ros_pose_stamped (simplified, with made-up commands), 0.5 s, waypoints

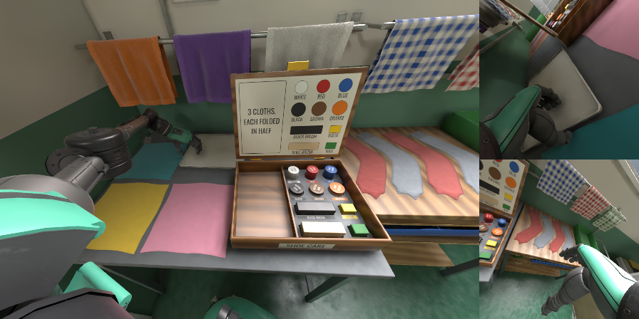R 404 -378 339, 0 0 -100, 100 0 0, 96, tips 15 -12 123, 21 106 124, 4 106 125, -13 107 122, -28 104 102. L 551 529 17, 15 1 -99, -40 91 -5, 60, tips 15 -9 125, 21 -83 125, 4 -84 125, -13 -84 122, -28 -87 110. Base. Head 26 35. Camera 138 38 492, 65 36 -67, 43 -90 -6
right_pose: {position: {x: 0.4037, y: -0.3776, z: 0.3389}, orientation: {x: -0.707, y: -0.707, z: 0.000, w: 0.000}}
right_gripper: {position: 0.0960}
right_thumb: {thumb_x: 0.0149, thumb_y: -0.0120, thumb_z: 0.1231}
right_index: {index_x: 0.0211, index_y: 0.1056, index_z: 0.1242}
right_middle: {middle_x: 0.0039, middle_y: 0.1063, middle_z: 0.1253}
right_ring: {ring_x: -0.0126, ring_y: 0.1067, ring_z: 0.1216}
right_little: {little_x: -0.0282, little_y: 0.1043, little_z: 0.1022}
left_pose: {position: {x: 0.5514, y: 0.5288, z: 0.0173}, orientation: {x: -0.207, y: 0.975, z: -0.012, w: 0.075}}
left_gripper: {position: 0.0596}
left_thumb: {thumb_x: 0.0149, thumb_y: -0.0089, thumb_z: 0.1245}
left_index: {index_x: 0.0207, index_y: -0.0831, index_z: 0.1252}
left_middle: {middle_x: 0.0038, middle_y: -0.0840, middle_z: 0.1250}
left_ring: {ring_x: -0.0126, ring_y: -0.0844, ring_z: 0.1216}
left_little: {little_x: -0.0276, little_y: -0.0869, little_z: 0.1096}
base: {forward: 0.0000, left: 0.0000, turn_left: 0.000}
head: {pan: 0.451, tilt: 0.619}

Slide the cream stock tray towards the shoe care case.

right_pose: {position: {x: 0.4040, y: -0.3773, z: 0.3396}, orientation: {x: -0.707, y: -0.707, z: 0.000, w: 0.000}}
left_pose: {position: {x: 0.5630, y: 0.5045, z: 0.0151}, orientation: {x: -0.207, y: 0.976, z: -0.009, w: 0.073}}
left_gripper: {position: 0.0505}
left_thumb: {thumb_x: 0.0148, thumb_y: -0.0102, thumb_z: 0.1244}
left_index: {index_x: 0.0220, index_y: -0.0858, index_z: 0.1251}
left_middle: {middle_x: 0.0039, middle_y: -0.0840, middle_z: 0.1249}
left_ring: {ring_x: -0.0126, ring_y: -0.0845, ring_z: 0.1216}
left_little: {little_x: -0.0275, little_y: -0.0869, little_z: 0.1096}
base: {forward: -0.0001, left: -0.0001, turn_left: 0.000}
